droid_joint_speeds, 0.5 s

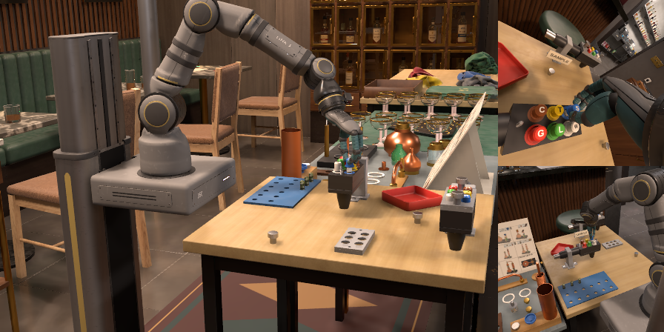R joints -14 19 0 105 -47 42 86, 531 38 133, 0 0 -100, 77 -64 0, 11, tips 13 26 104, 20 51 105, 5 50 106. Torso joints 519. Base. Camera 857 -1341 488, -38 89 -25, 92 38 -3

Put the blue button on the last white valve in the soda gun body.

[-0.01, 0.03, -0.01, 0.02, -0.03, -0.03, 0.05, 0.90, 0.001, -0.006, 0.002, 0.000, 0.000, 0.000, 0.000, 0.003, 0.002, 0.000, 0.000, 0.000, 0.000]
